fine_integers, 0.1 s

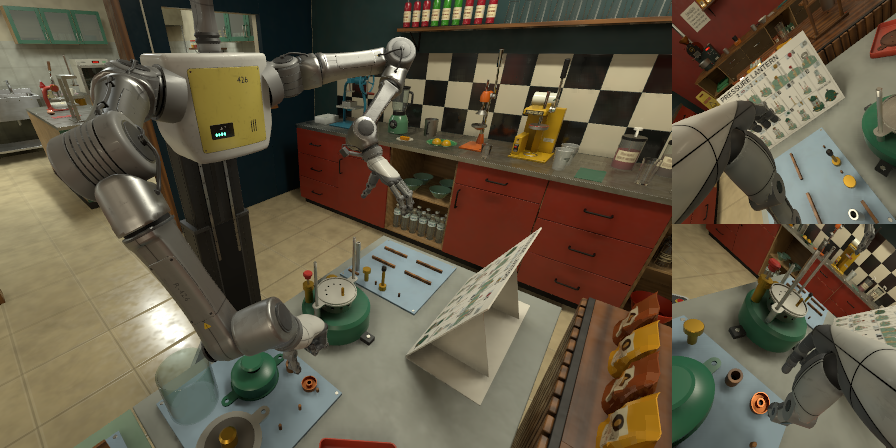R 612 -200 103, 0 1 -100, -15 99 1, 29, tips 13 20 134, 16 82 135, 7 47 80, -11 44 71. L 492 250 274, -2 -2 -100, -100 1 2, 104, tips 6 30 124, 25 -131 122, 7 -131 123, -11 -132 119. Base. Camera 980 -505 700, -59 65 -48, 74 67 0
61233,-19980,10309,-2378,31274,140,2887,1350,1976,13423,1621,8223,13525,704,4744,7965,-1051,4362,7118,49230,25015,27383,21866,-22182,52,10370,634,3019,12367,2490,-13135,12223,660,-13147,12283,-1132,-13176,11938,0,0,0

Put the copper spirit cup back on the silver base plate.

61836,-19740,7021,-3806,31142,71,2901,1366,1977,13424,1583,8181,13546,704,4745,7974,-1045,4368,7038,48959,28454,27226,22175,-22213,23,10317,641,3002,12389,2492,-13133,12226,634,-13203,12217,-1135,-13174,11942,1,7,3
